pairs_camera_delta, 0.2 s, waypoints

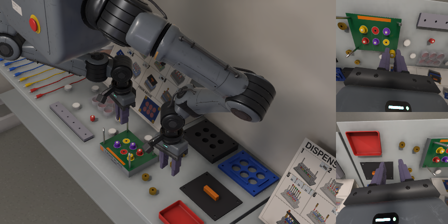R 5 170 1730, -4 77 64, -75 -44 49, 36. L -157 20 1920, -5 76 65, -56 -56 61, 17. Base. Camera 1381, 4 -76 -64

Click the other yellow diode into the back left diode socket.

R: position x=+0 y=+0 z=+0 rotation rx=+0.0 ry=+0.0 rz=+0.0 | L: position x=+13 y=+27 z=+2 rotation rx=-0.3 ry=+0.1 rz=-0.2 grip=-17 | base forward=+0 left=+0 turn_left=+0.0
